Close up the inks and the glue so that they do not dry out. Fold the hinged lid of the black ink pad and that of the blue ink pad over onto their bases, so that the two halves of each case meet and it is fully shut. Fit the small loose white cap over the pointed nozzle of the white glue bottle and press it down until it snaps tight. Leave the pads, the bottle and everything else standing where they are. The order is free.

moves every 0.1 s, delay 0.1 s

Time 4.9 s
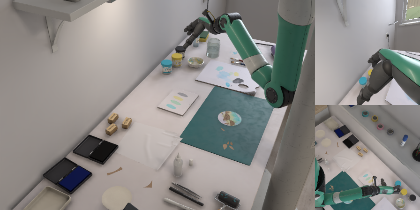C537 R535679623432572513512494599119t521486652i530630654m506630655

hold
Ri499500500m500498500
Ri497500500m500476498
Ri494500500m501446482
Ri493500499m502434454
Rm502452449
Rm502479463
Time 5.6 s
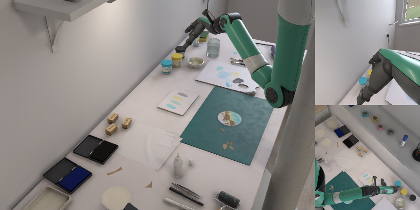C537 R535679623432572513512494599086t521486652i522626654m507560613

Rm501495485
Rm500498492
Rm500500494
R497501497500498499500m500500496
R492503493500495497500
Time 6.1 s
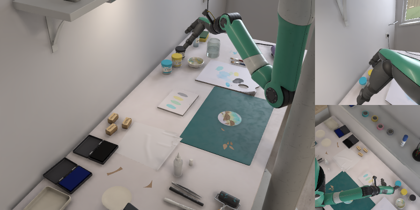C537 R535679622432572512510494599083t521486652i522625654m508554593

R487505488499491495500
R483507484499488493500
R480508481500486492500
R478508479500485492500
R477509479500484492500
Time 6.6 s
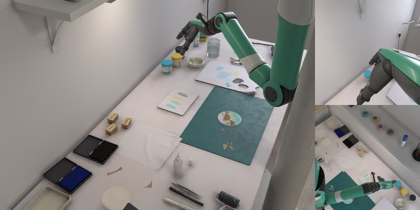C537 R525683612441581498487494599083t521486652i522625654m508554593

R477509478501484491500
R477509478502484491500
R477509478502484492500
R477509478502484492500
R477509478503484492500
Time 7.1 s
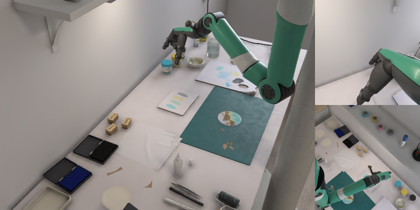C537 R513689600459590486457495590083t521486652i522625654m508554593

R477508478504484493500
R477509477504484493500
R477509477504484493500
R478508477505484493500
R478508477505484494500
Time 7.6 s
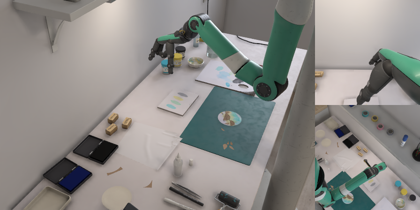C537 R501695587478596485431495572083t521486652i522625654m508554593

R478509477505484495500
R478509477506484495500
R478508477507484495500
R479508477507484495500
R479508476507485496500
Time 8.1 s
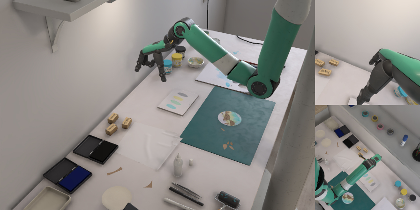C537 R489700573493600494410497544083t521486652i522625654m508554593

R479509476507485497500
R479509476507484497500
R479508476508484498500
R479508476508484498500
R480509476508484499500
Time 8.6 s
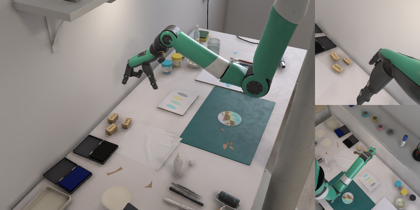C537 R478705561499600507402497518083t521486652i522625654m508554593

R480509476508485499500
R480509475508485500500
R480509475508484500500
R481508476508484501500
R481508476508484502500
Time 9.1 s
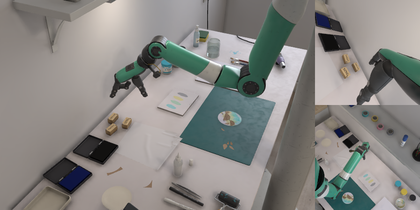C537 R467710548495597523401498487083t521486652i522625654m508554593

R481509476508484502500
R481509475508484502500
R481508475508485503500
R482509476508485504500
R482509476508484504500
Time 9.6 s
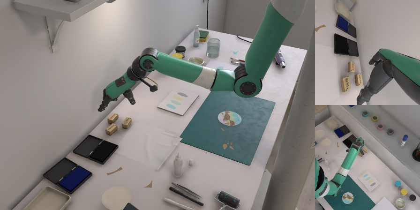C537 R455715533481591537410499455083t521486652i522625654m508554593

R481509476508484504500
R481509475507484505500
R482509475507484506500
R483509476507484506500
R482509476506484506500
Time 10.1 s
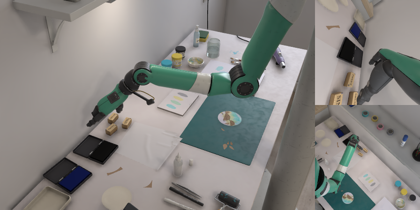C537 R445719521463583541426500432083t521486652i522625654m508554593

R482510477505485507500
R482510477505485507500
R483509478505485507500
R485509481504487507500
R489509485503489506500
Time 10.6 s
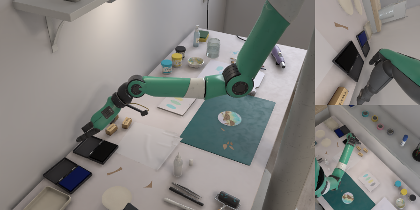C537 R434725508442573536447501415083t521486652i522625654m508554593

R491508488502492504500
R494505493501495503500
R498502497
R500500500
hold
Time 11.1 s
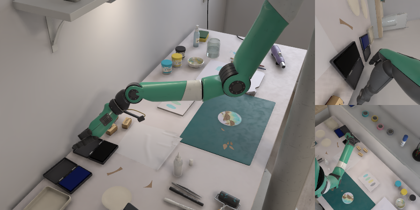C537 R431727505436569533455500411083t521486652i522625654m508554593

hold
R498503499499500498500
R495507497498499497500
R494511497497499497500
R497515499497500497500
R498515499498500498500
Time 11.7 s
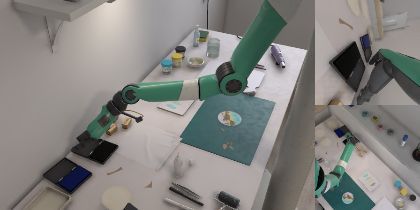C537 R429731503438573530455499411083t521486652i522625654m508554593

R499513499499500499500
R501510500
R501506500
R500503500
hold
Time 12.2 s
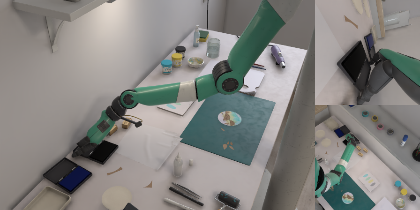C537 R429737503440574529455499411083t521486652i522625654m508554593

hold
R500499500t500503501i499496500
R500498500t500509502i499495501
Rt501511501i500496500
R500500500t500499500i500504499m500500499
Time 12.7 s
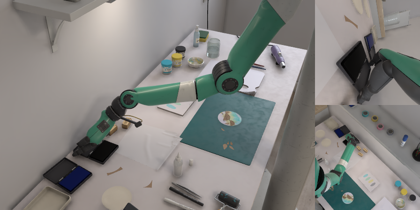C537 R429736503440574529455499411076t521490653i521619656m508554593

Ri500504499m500500498
hold
Rt500502501i500500499m500500498
hold
hold
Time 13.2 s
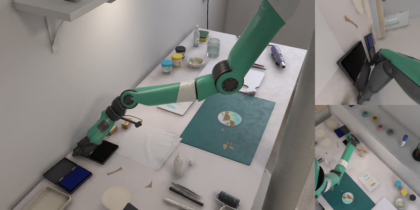C537 R429736503439574529455499411078t521488652i521618656m508555591

hold
hold
R500502501
R500503501
hold
R500501500
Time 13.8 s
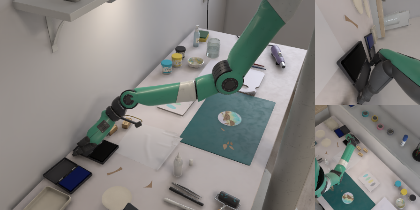C537 R429737503439574529455498411078t520488652i521618656m508554590

R500497500
R500491500
R501486500
R504484498
R506484497i500504498
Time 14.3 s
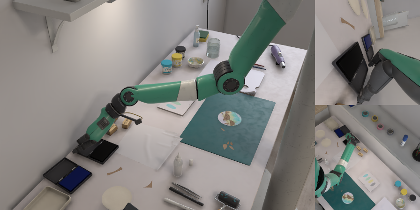C537 R430730503439574529455498411075t521490653i521615657m508554590

R507486497t500504500i500507498m500500503
R504492498t500506500i500504498
Rt500506500i500504498m500500502
Rt500504500i500504498
Ri500505498
Ri500505498
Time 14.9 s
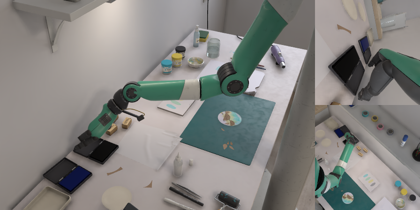C537 R432728502439574529455499411066t521498653i522614657m508554593

Rt500494500i500510497
Rt500489499i500515496
hold
hold
hold
Rt500499500i500503499
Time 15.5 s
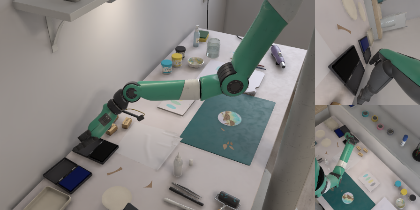C537 R432728502439574529455499411084t521486652i522628653m508554593

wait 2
R499500501
R496503503500501500500
R493507505500502500500
R494513505500503500500
R496516504
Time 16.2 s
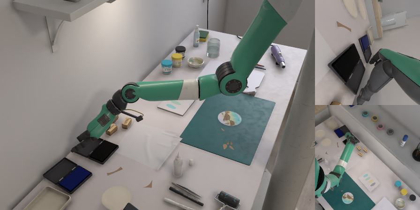C537 R430730504440574530453499412085t521486652i522629653m508554593

R498515502
R499512500
R500508500
R500505500
hold
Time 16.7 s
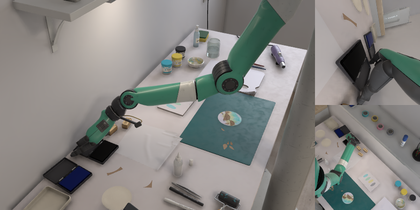C537 R429737505440574531452499412085t521486652i522629653m508554593

Rt501500500
hold
hold
R500498500t502501501
R500496500
R500496500
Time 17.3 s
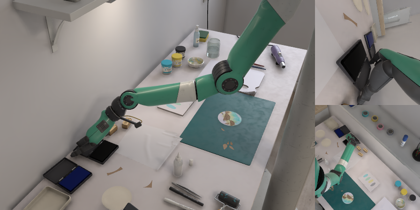C537 R429736504441574531452499412084t522487652i522629653m508554593

hold
Rt500499500
hold
R500500500t500507501i500497501
R500501500t500512502i500492502
R500502500t500503501i500498501
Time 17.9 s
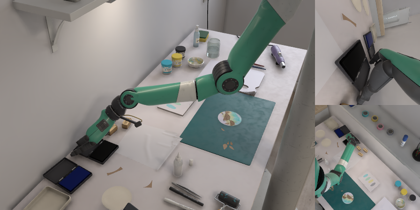C537 R429736504441574531452499412081t522489652i522627654m508554593

Rt500500501i500501500m500500499
Rm500500498
R500501500t500501500i500501500
Ri500499500m500500498
hold
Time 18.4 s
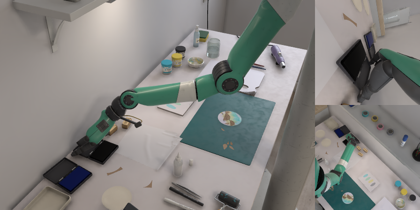C537 R429737504441574531452499412078t521492653i522625654m508554591

Rt501502500i500499500
hold
hold
R500501500i500503499
R500503500
hold
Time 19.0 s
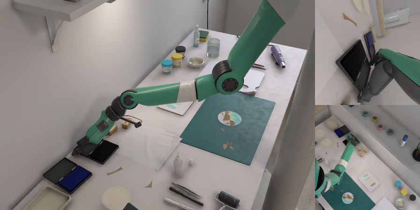C537 R429737504440574531452499412076t520491652i522621655m508554590

R500501500
R500497500
R501491500
R502486500
R503484499
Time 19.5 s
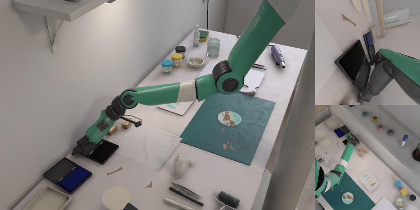C537 R429733504440574531452498412076t521491653i522621655m508554590

R505484497
R507485496
R507489496
R507492496501500502500
R507495496504500508500
